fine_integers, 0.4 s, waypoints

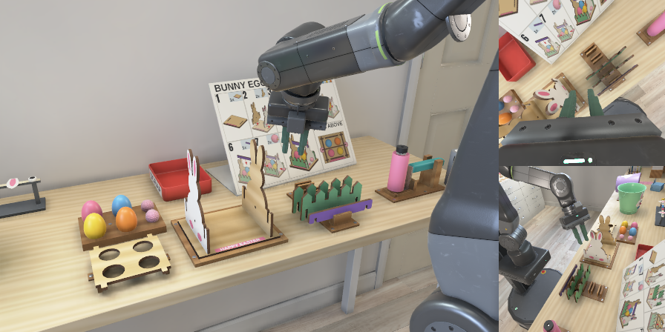R 502 1 973, 35 -16 -92, -56 -83 -7, 22. Base. Camera -161 417 1269, 83 -39 -40, -43 -90 1
50163,132,97256,28912,-9056,6091,2166,0,0,0

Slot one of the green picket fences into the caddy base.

52096,-4788,93651,25897,-15627,4131,2165,1,-10,-1
